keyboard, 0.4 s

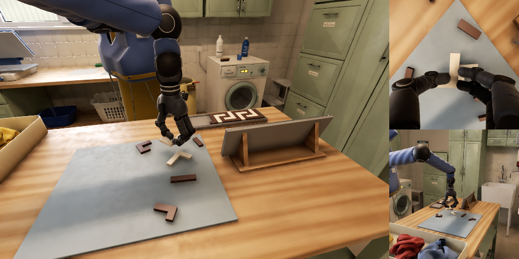R -77 362 530, 0 100 -1, 81 0 -59, 12, tips 0 -18 158, 15 16 160, -15 16 160. Camera 430, -1 52 86, 100 1 0

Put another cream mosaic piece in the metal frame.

> d54 r1 w92 q17 x12
